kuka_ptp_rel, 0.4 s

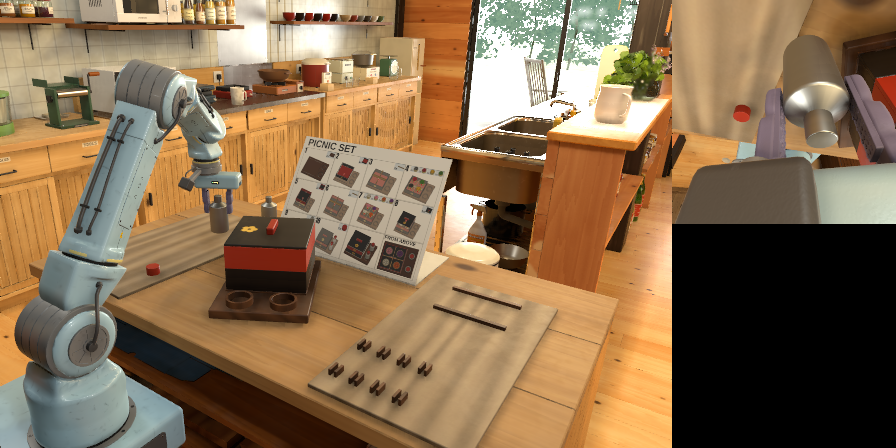R joints 0 28 30 93 -37 74 -16, 538 183 132, 1 0 -100, 50 -87 1, 43. Torso joints 403. Base. Camera -310 -752 563, 78 52 -36, 56 -83 2

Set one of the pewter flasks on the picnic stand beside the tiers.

PTP_REL {A1 6.37, A2 -10.50, A3 0.40, A4 3.24, A5 2.22, A6 7.01, A7 -10.23}
GRIP(38.1)
